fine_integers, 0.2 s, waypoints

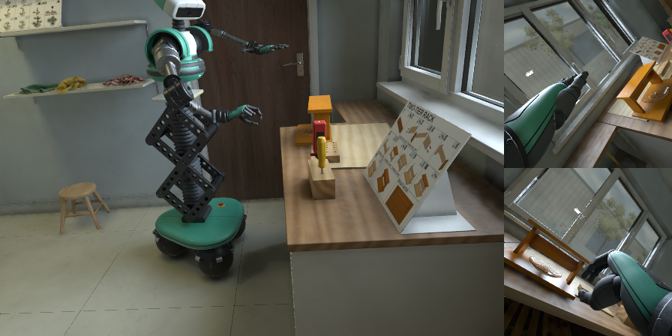R 405 -140 860, 81 0 -59, 59 0 81, 22, tips 15 29 124, 23 65 125, 7 65 125, -10 40 66, -21 39 59. L 462 342 1079, 54 -33 -78, -61 48 -63, 29, tips 55 -104 74, 27 -144 97, 4 -153 102, -18 -145 97, -40 -123 85. Base. Camera 707 -1870 1291, -19 92 -36, 98 16 -9
40528,-14041,85973,16523,16587,8445,2159,1499,2853,12417,2349,6531,12535,658,6494,12515,-973,4033,6565,-2132,3901,5939,46177,34239,107868,-11915,23842,-8020,2937,5547,-10425,7397,2651,-14384,9692,424,-15341,10166,-1778,-14502,9709,-3993,-12278,8497,0,0,0

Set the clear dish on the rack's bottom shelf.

done
